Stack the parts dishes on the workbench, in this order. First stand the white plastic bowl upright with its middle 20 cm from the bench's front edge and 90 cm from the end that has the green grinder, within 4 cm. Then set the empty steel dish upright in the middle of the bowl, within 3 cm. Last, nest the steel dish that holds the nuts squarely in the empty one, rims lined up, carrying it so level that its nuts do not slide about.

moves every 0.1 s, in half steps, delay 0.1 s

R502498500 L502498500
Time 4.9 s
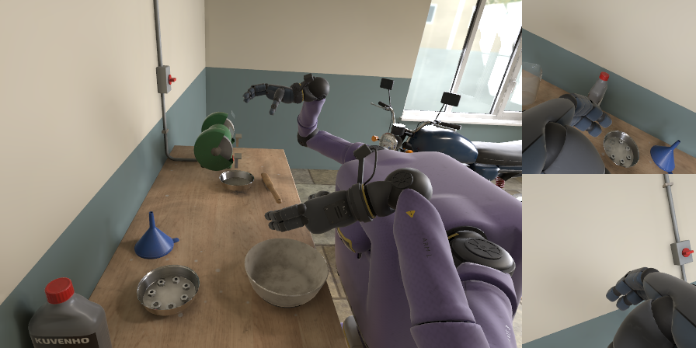C525 R502559493437549439423473558082t517489604i526592607m507592607e556602555 L520583378458552574580483557083t517511604i526408607m507408607e566599298

L502496500
L504492500
Re508498503 L504488500e496498504
Re512496505 L504484500e498496506
R504498500e516494507 L504478500e500490504
R502502498e518494507 L504476500e500486504
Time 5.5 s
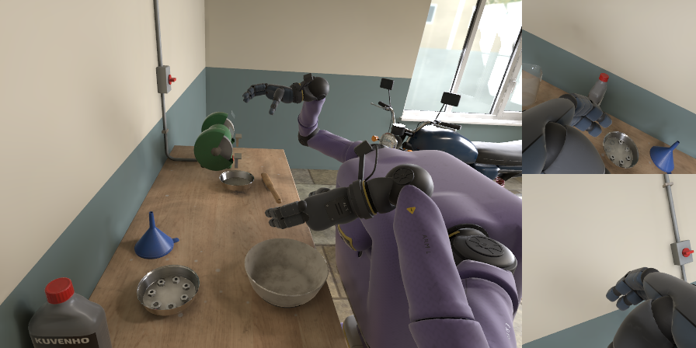C525 R502558493437549439423473558082t517489604i526592607m507592607e557601555 L520580378458552575580483557083t517511604i526408607m507408607e566598299

Re520492507 L502472500e502482506
Re523488510 L502468498e504478504
Re527486510 L504464498e504476504
Re529484510 L504462500e502472506
Re531480510 L502458500500500502500e504468506
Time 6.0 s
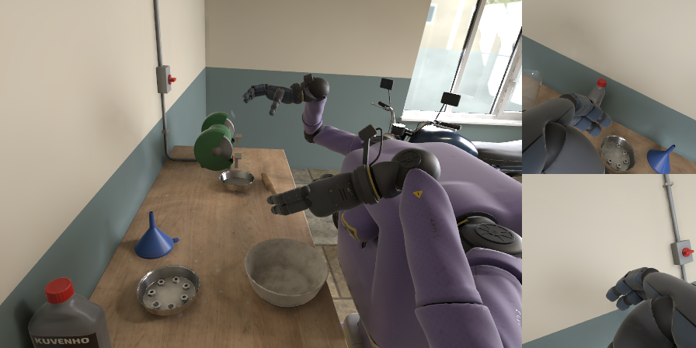C525 R502559493437549439423473558082t517489604i526592607m507592607e563598558 L521573378458552574580483557083t517511604i526408607m507408607e567592300

Re533478510 L502458500e504468504
Re533476510 L502454500e504464506
Re533474510 L502454500e504462506
Re533474510 L502454500e504464506
Re531470508 L502454500e504464506
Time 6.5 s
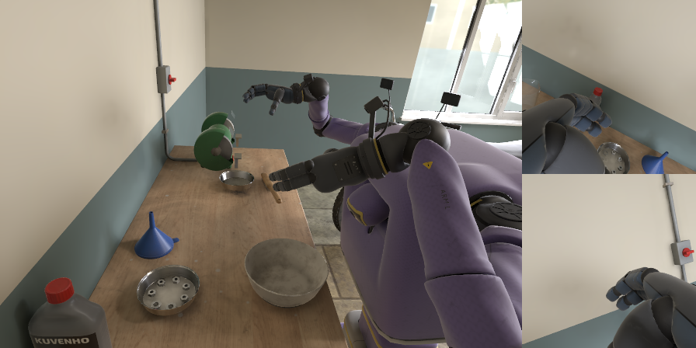C525 R502559493437549439423473558082t517489604i526592607m507592607e572591561 L521561378458552574580483557083t517511604i526408607m507408607e568582301

R504498500e531468508 L502454498e504462506
Re529470508 L502454498e504462506
Re526470506 L502456500e502464506
R502496500e524470506 L502456500e502466506
Re522470504 L502458500e502466506
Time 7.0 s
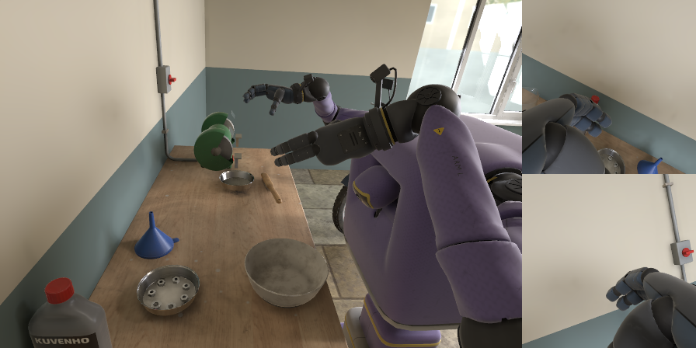C525 R502559493438549439423473558082t517489604i526592607m507592607e581582563 L521550378458552574580483557083t517511604i526408607m507408607e569572303

Re520472503 L502462500e502470506
Re516474503 L502466498e500472506
Re514478503 L502468498e500476506
R502496500e510482501 L502472500e498478506
Re508484501 L502474500500500500500e498482506
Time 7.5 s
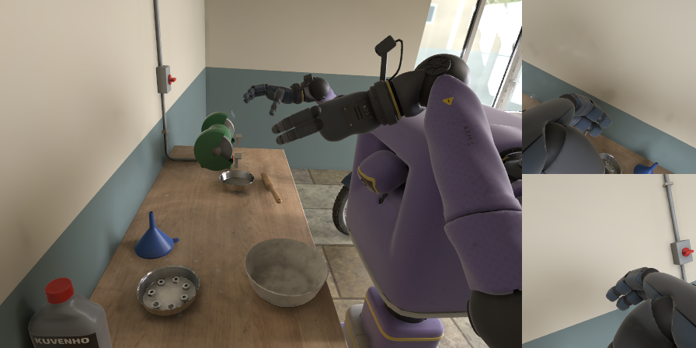C525 R502559493438549439423473557082t517489604i526592607m507592607e586575564 L520540378458552574580483557083t517511604i526408607m507408607e569564304

Re506488500 L504480500e498486506
L504482500
R504496500e502494500 L502488498e496496506
Re502496500 Le496502506
hold
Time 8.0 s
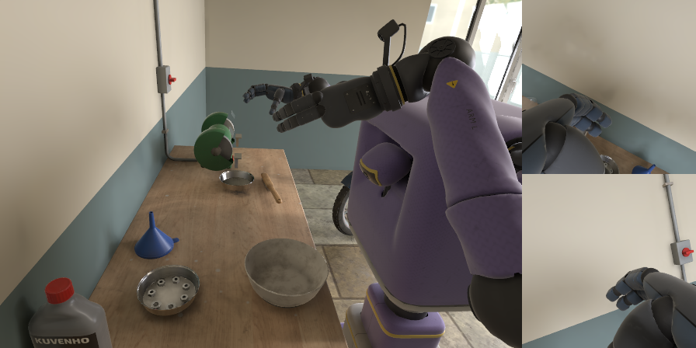C525 R502559493438549439423473557082t517489604i526592607m507592607e588571564 L520536378458552574580483557083t517511604i526408607m507408607e569561305

hold
L504496500500500500500
hold
Lt500499500i500501500m500501500
L492510497500504504500t500489501i500512500m500512500
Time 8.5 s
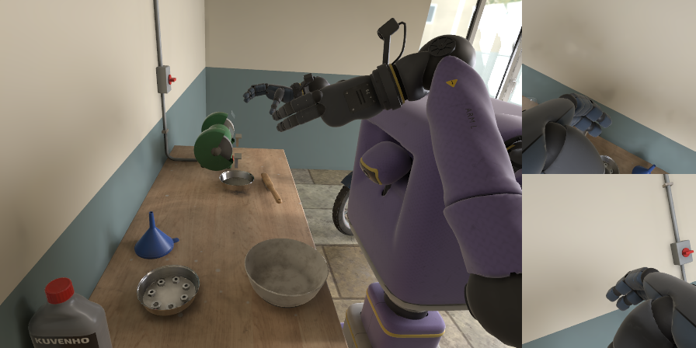C525 R502559493438549439423473557082t517489604i526592607m507592607e588571564 L520535378458552574580483557083t517511604i526408607m507408607e568561306

L476530496499508510500
L463554491497512518500t500485501i500511500m500511500
L455572489494516524500t500487500i500511500m500511500
L459582485490516527500t500487500i500512500m500512500
L465584481486514529500t500489500i500512500m500512500
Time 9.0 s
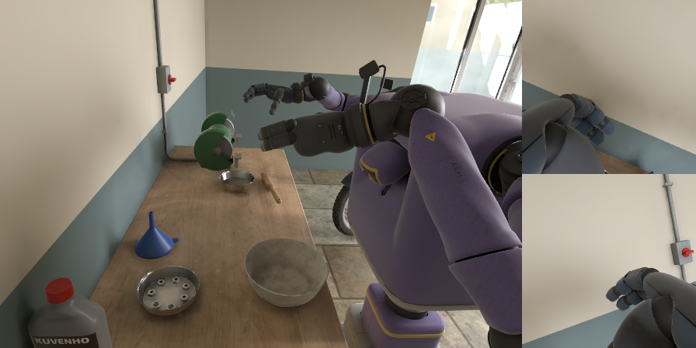C525 R502559493438549439423473557082t517489604i526592607m507592607e588571564 L511549377459549577587496549054t517493606i526424607m507424607e576572302

L475586480482512531500t500495500i500505500m500505500
L488584479478510528500t500497500i500505500m500505500e566526479
L497580482476510526500m500502500
L505578482476510526500t501488498i500510498m500506499
R502498500 L515576485474510524500t500494499i500506499m500503499
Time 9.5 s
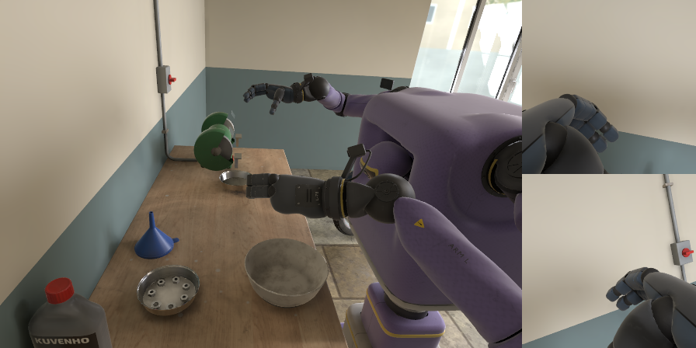C525 R502558493438549439423473557082t517489604i526592607m507592607e588571564 L506572371454551573589528536036t517486606i526434607m507434607e594582296

L521572488472510524500t501484497i500512497m500507499
L527568492472512522500t499505501i500497501m500497501
L533568492472512520500i500496501m500496501
L538566495470514520500
L542564497470514520500
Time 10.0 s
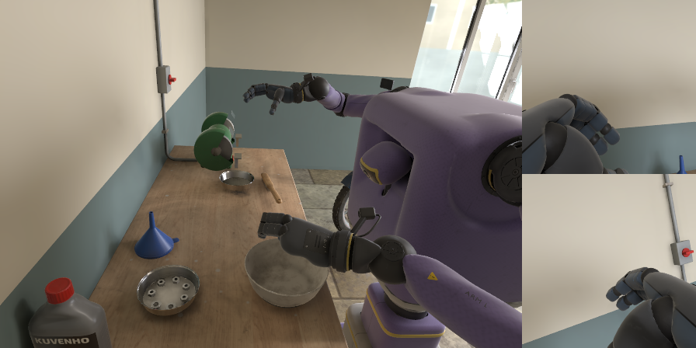C525 R502559493438549439423473557082t517489604i526592607m507592607e588571564 L513592368450558564583553517030t517481605i526436607m507436607e608586294

L548560500472516520500
L552558502472518520500
L556556504473518518500
L560556506475518518500
L564552509477520518500
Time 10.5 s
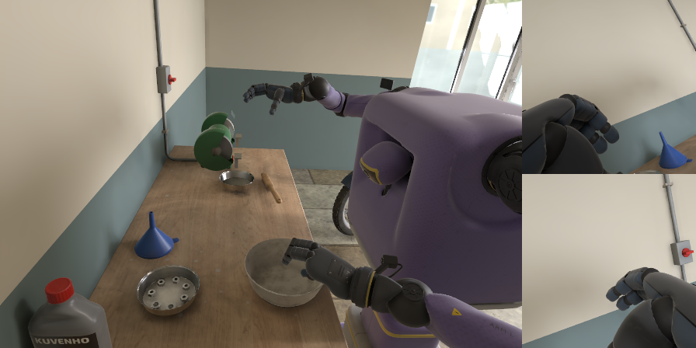C525 R502559493438549439423473557082t517489604i526592607m507592607e588571564 L526609368448565556572569488033t516484606i526435607m507435607e622590295

L568550509477522516500
L572546509477524516500
L572544509477524516500
L564538509481522515500
L552530508485518511500e537506517
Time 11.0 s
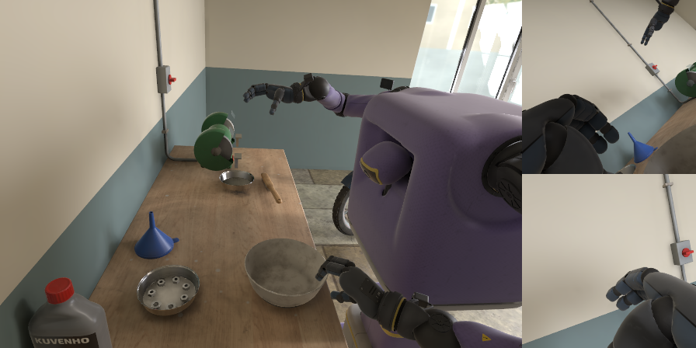C525 R502559493438549439423473557082t517489604i526592607m507592607e588571564 L544622370448568552554573459033t516484606i526435607m507435607e638594300

L534518507491510507500e525504512
R502498500498500500500 L516506503496504502500e510500505
Le500498498
hold
hold
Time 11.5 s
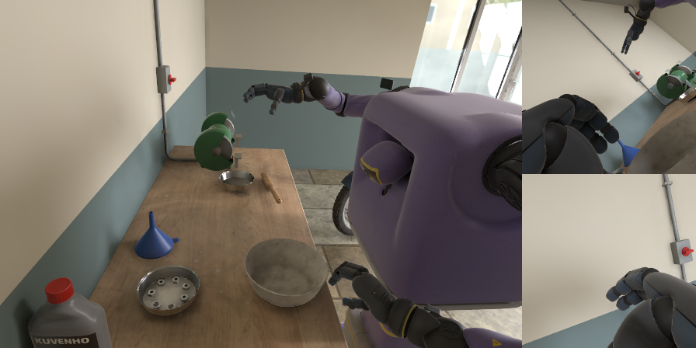C525 R502559493438549439423473558082t517489604i526592607m507592607e588571564 L550626371449568552548573452033t516484606i526435607m507435607e644595302

hold
hold
L504496500
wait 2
L502500502
L497510514
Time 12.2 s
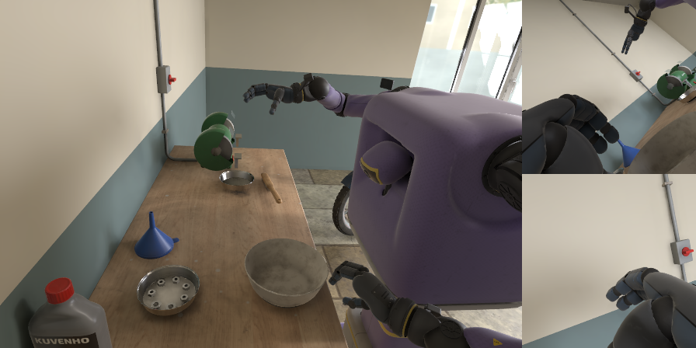C525 R502558493438549439423473558082t517489604i526592607m507592607e588571564 L550626371449568552549573452033t516484606i526435607m507435607e644594302

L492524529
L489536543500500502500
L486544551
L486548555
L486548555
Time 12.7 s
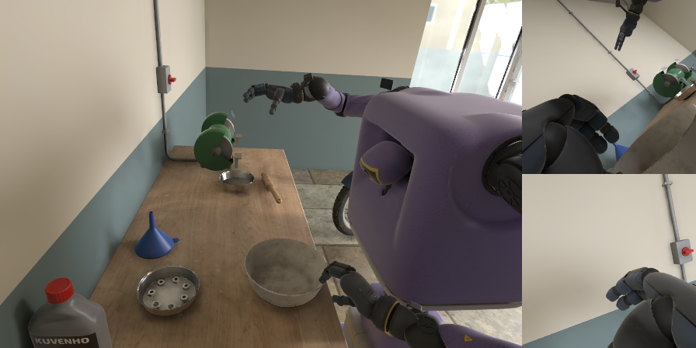C525 R502559493438549439423473558082t517489604i526592607m507592607e588571564 L547635382448568552548573452033t516484606i526435607m507435607e639603306

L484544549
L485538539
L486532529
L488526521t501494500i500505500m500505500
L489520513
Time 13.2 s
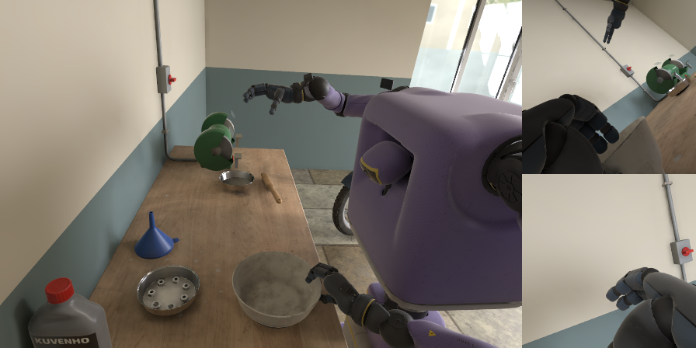C525 R502559493438549439423473558082t517489604i526592607m507592607e588571564 L542646393448568552548573452034t516484606i526435607m507435607e633614316

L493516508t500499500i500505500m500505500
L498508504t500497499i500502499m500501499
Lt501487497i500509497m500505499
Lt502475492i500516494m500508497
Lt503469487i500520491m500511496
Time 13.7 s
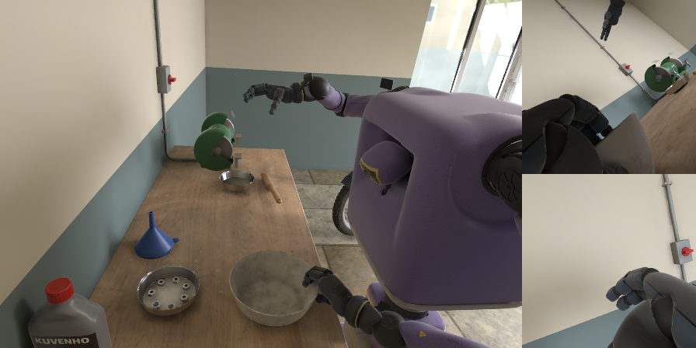C525 R502559493438549439423473558082t517489604i526592607m507592607e588571564 L541649395448568552548573451016t517475604i526443606m507443606e631617319

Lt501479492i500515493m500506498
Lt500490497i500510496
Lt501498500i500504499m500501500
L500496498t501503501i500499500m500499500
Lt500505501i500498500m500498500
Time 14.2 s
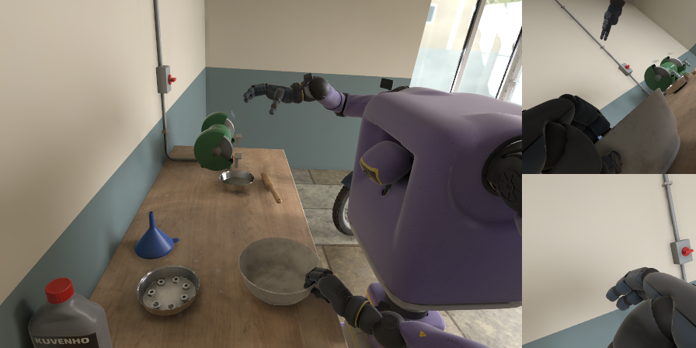C525 R502559493438549439423473558082t517489604i526592607m507592607e588571564 L541649395449568552548573451000t518463601i526447605m507447605e631617319

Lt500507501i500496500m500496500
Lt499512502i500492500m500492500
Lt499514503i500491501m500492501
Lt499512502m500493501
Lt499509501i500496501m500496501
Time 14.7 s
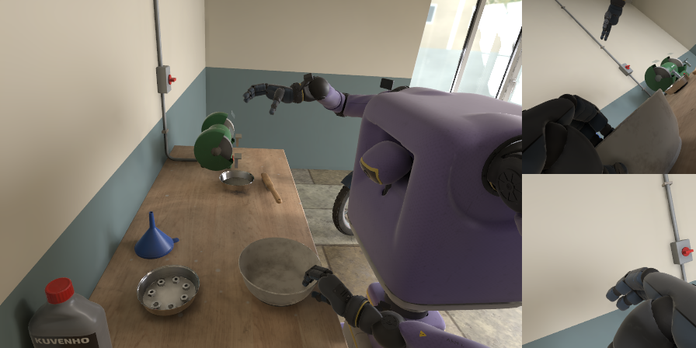C525 R502559493438549439423473558082t517489604i526592607m507592607e588571564 L541649395448568552548573451023t518477604i526439605m507439605e631617319

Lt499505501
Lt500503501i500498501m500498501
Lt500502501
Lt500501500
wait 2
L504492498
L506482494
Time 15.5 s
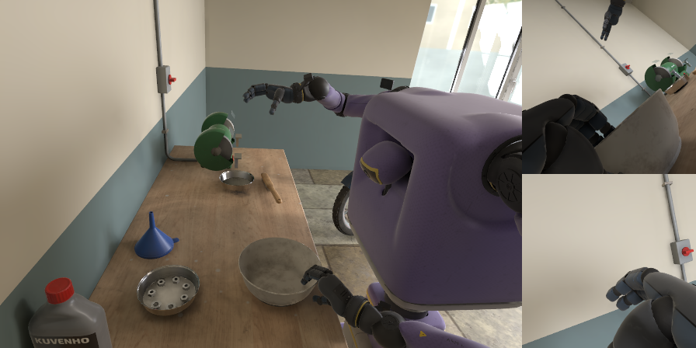C525 R502559493438549439423473558082t517489604i526592607m507592607e588571564 L541649395448568552548573451034t517484605i526435607m507435607e631617319

L509470491
L511464487
L509464481
L504468470
L499474464
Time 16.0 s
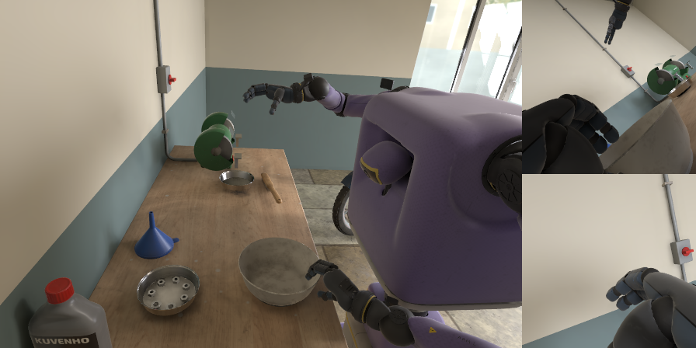C525 R502559493438549439423473558082t517489604i526592607m507592607e588571564 L543642392448568552548573451034t517484605i526435607m507435607e631612313

L493484457
L491488453
L490488451
L489496459
L484506471
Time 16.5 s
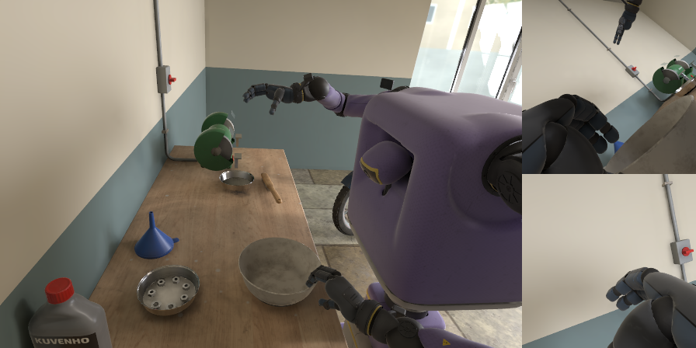C525 R502559493438549439423473558082t517489604i526592607m507592607e588571564 L540637380448568552548573451034t517484605i526435607m507435607e633606307

L481518489
L476530502
L477536514
L481532517
L487526517t500495500i500505500m500505500
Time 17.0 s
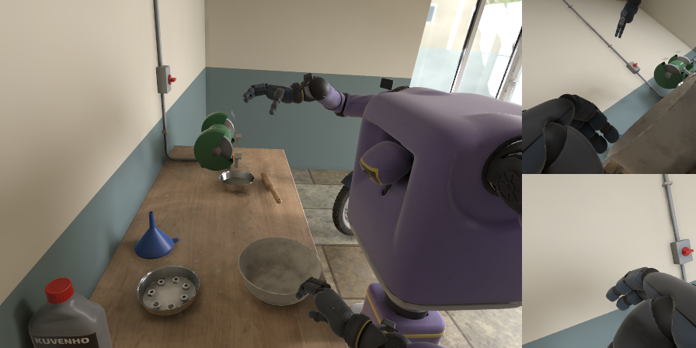C525 R502559493438549439423473558082t517489604i526592607m507592607e588571564 L534644378448568552548573452034t517484605i526435607m507435607e629610311

L491520513
L495514508t500495500i500505500m500505500
Lt500496500i500501499m500506499
Li500501499m500506499
Lt500501500i500502499m500502499
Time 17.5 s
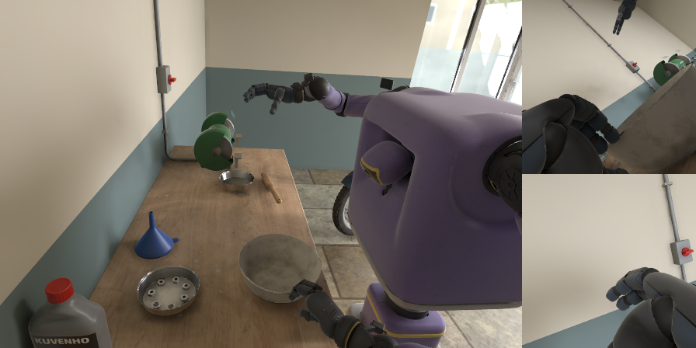C525 R503558493438549439423473558082t517489604i526592607m507592607e588571564 L532648381448567553547574452027t517479605i526436607m507436607e626614315

Lt500493498i500507498m500504499
Lt501482495i500514496m500508498
Lt502476492i500517494m500509498
L502496500t501487496i500510497m500503499
Lt500508502i500496501m500493502
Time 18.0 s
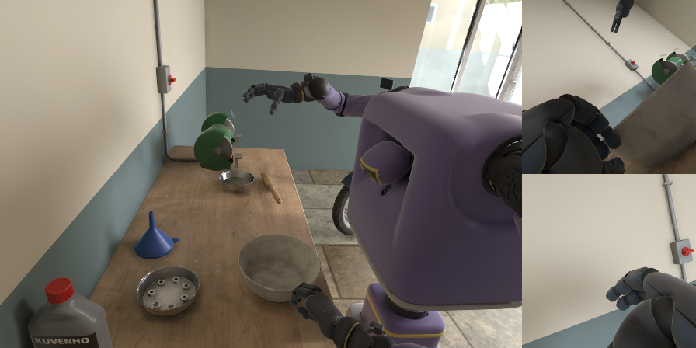C525 R502559493438549439423473558082t517489604i526592607m507592607e588571564 L532649381448568552548573452002t518464602i526447604m507447604e626614315

Lt499524506i500487503m500487503
Lt499524505i500487503m500487503
hold
hold
hold
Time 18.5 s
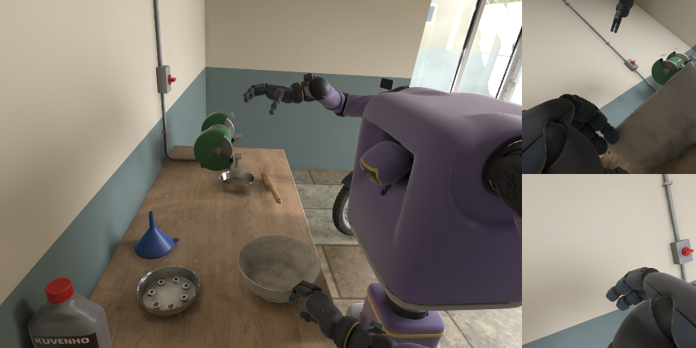C525 R502559493438549439423473558082t517489604i526592607m507592607e588571564 L532649381448568552548573451031t517482606i526436606m507436606e626614315

Lt500501500
hold
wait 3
L504490496e504500500
L506478494
L511468493
